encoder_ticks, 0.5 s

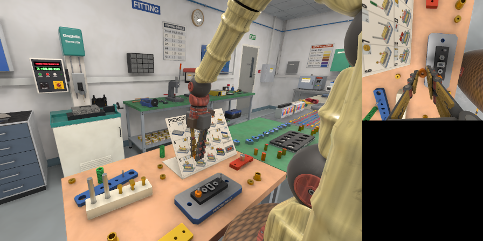R joints 3 -7 34 111 0 41 -108, 457 -19 163, 1 0 -100, -97 -26 -1, 23. Torso joints 240. Base. Camera -44 337 496, 83 -47 -29, -49 -87 1
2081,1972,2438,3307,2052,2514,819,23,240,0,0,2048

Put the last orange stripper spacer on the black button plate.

2223,1922,2476,3391,2050,2445,581,1,240,0,0,2048
